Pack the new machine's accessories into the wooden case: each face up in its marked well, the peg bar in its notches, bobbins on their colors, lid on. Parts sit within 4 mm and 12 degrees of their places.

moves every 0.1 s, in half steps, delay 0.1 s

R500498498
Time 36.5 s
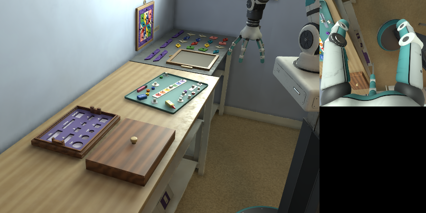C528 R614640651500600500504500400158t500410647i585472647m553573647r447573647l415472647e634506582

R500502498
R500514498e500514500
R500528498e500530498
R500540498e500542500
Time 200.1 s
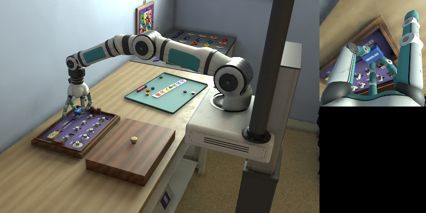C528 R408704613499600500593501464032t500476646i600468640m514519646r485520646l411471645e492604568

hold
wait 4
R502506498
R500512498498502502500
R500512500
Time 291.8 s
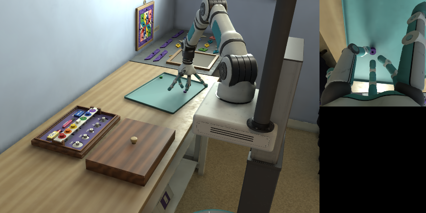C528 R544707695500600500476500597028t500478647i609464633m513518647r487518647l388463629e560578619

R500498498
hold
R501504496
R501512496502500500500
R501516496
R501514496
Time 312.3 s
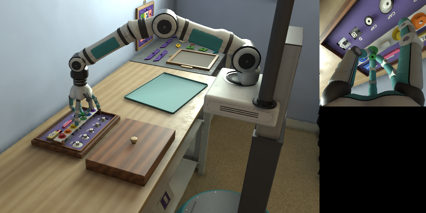C528 R416696591499600502408499538015t500485646i589471645m509513646r491513647l411471645e507587586

R502508502
R502512502
R502514500r505490494
R502512500
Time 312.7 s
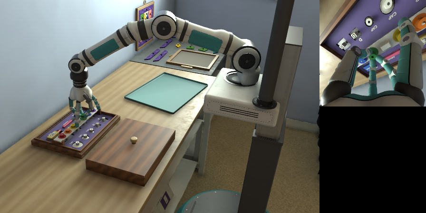C528 R416698591501600502407500538015t500485646i589471645m509513646r491513647l411471645e507589586

R504506501
hold
hold
hold
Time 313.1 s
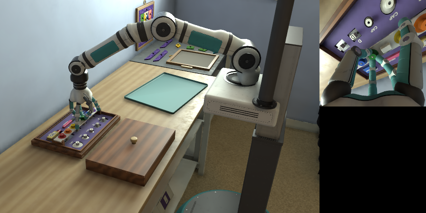C528 R416700591500600502407500538015t500484646i589471645m509513646r490512647l411471645e507590586

Rt500508496m497494497r504493496
Rt500503499m499498499r501498499
Rt500499500m500501500r500501500
Rm500501500
Rm501501500r499500500
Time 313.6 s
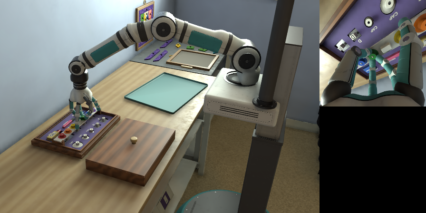C528 R416700591500600502407500538017t500483647i589471645m509513647r490513647l411471645e507590586

Rt500499500r499500500
Rt500497499m502502499r498502499
Rt500496499r498503499
Rt500498500i504499498m502502500l496499498
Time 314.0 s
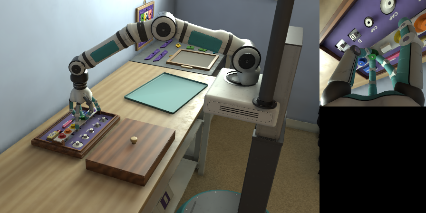C528 R416700591500600502407500538020t500481647i589471645m510514646r489514647l411471645e507590586

Ri513496492l487496492
Ri513496492r500501501l484495490
Ri513496492
Ri511496492l490496492
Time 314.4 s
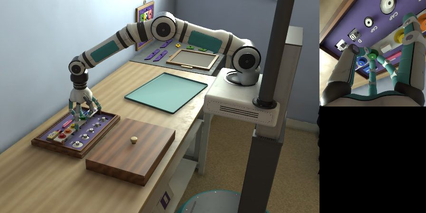C528 R416700591500600502407500538025t500479647i599468640m512516646r487517646l401468639e507590586

Ri509497492l492497493
Rl493498495
Ri503499498l496499497
R502488500i505498495
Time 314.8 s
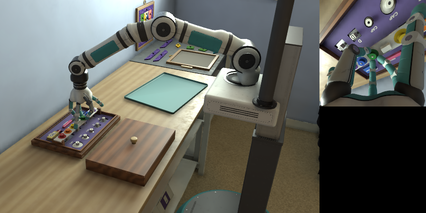C528 R416700591500600502407500538025t500479647i608465634m512516646r487517647l389464631e507590586

R504478499i504499496
R517466490i503499497
R535458477t500498500m501502501r500501500
R560458458t500495500m503505501r498504500
